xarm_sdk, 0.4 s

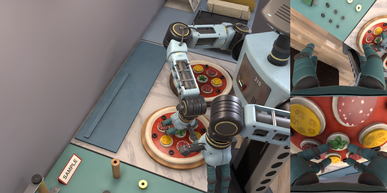R 385 7 31, 6 -34 -94, 98 19 0, 34, tips 19 -25 110, 19 25 110, -19 25 110, -19 -25 110. L 417 318 266, 0 0 -100, 0 -100 0, 112, tips 19 66 131, 19 -66 131, -19 -66 131, -19 66 131. Base. Camera 676 659 964, -16 -66 -73, -98 22 2
right.set_servo_cartesian([385.1, 7.2, 31.2, -179.8, 20.0, 100.9])
right.set_gripper_position(261)
right.move_thumb(18.6, -25.4, 109.6)
right.move_index(18.6, 25.2, 109.9)
right.move_middle(-18.6, 25.0, 109.8)
right.move_ring(-18.6, -25.0, 109.8)
left.set_servo_cartesian([416.9, 318.1, 266.2, 179.9, 0.1, 0.0])
left.set_gripper_position(850)
left.move_thumb(18.6, 66.1, 131.0)
left.move_index(18.6, -66.1, 131.0)
left.move_middle(-18.6, -66.1, 131.0)
left.move_ring(-18.6, 66.1, 131.0)
base.move(0.0, 0.0, 0.0)

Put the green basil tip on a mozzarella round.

right.set_servo_cartesian([384.1, 7.0, 28.6, -179.8, 20.0, 101.0])
right.set_gripper_position(131)
right.move_thumb(18.6, -19.2, 109.1)
right.move_index(18.6, 19.2, 109.4)
right.move_middle(-18.6, 18.2, 109.2)
right.move_ring(-18.6, -18.2, 109.2)
left.set_servo_cartesian([417.0, 318.3, 266.1, 180.0, 0.1, 0.0])
